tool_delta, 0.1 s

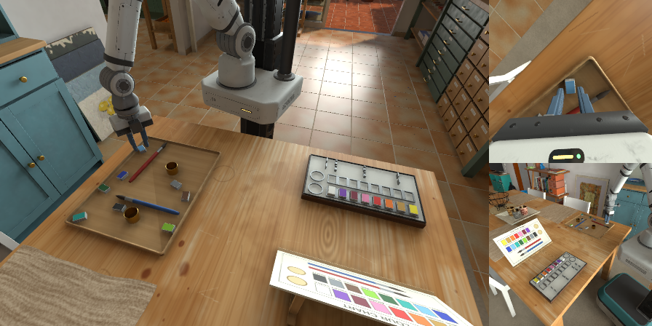R -341 539 635, 0 100 -1, 79 0 61, 26. Camera 574, 1 70 72, 100 -1 0

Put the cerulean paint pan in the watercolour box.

R500501508500500500500
